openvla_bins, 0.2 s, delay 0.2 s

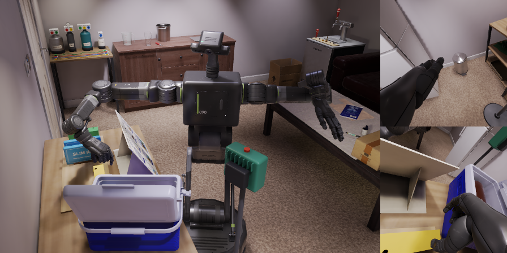R -403 162 1467, -3 84 55, 98 12 -14, 42, tips 15 8 124, 15 86 126, 6 44 74, -10 40 66, -21 39 60. L 513 22 1303, -27 90 34, -51 -43 74, 29, tips 55 -104 74, 26 -143 97, 4 -153 102, -17 -145 98, -40 -123 85. Base. Camera 1817, 0 -87 -49

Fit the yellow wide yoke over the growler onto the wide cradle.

120 130 137 130 97 114 112 128 128 128 128 128 128 128 128 128 128 128 128 128 128 128 128 128 128 128 128 128 79 128 128 128 128 128 128 128 128 128 128 128 128 128 128 128 128 128 128
